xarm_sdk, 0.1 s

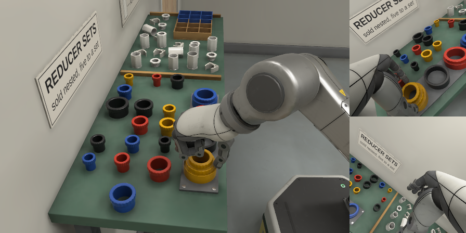R 558 -44 314, 0 0 -100, 100 0 0, 104, tips 9 -10 133, 25 112 135, 7 113 135, -11 113 131. L 594 313 50, -4 -13 -99, -94 33 0, 33, tips 13 -16 134, 16 -84 136, 7 -48 70, -11 -46 62. Camera 631 741 469, 2 -79 -61, -100 -2 0
right.set_servo_cartesian([557.8, -44.2, 314.2, -179.8, 0.1, 90.0])
right.set_gripper_position(850)
right.move_thumb(8.8, -10.0, 133.1)
right.move_index(24.9, 112.2, 134.9)
right.move_middle(6.5, 112.7, 135.4)
right.move_ring(-11.4, 113.1, 131.4)
left.set_servo_cartesian([593.8, 312.9, 49.8, -179.8, -7.8, -109.4])
left.set_gripper_position(274)
left.move_thumb(13.0, -16.5, 134.0)
left.move_index(16.4, -84.1, 135.5)
left.move_middle(7.0, -48.1, 70.1)
left.move_ring(-10.7, -45.6, 61.6)

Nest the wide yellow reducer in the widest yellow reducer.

right.set_servo_cartesian([557.7, -44.1, 314.4, -179.9, 0.0, 90.0])
left.set_servo_cartesian([593.8, 312.7, 49.9, -179.8, -7.8, -109.4])
left.set_gripper_position(291)
left.move_thumb(13.0, -15.5, 134.0)
left.move_index(16.4, -86.1, 135.5)
left.move_middle(7.0, -47.1, 78.1)
left.move_ring(-10.7, -43.6, 68.6)
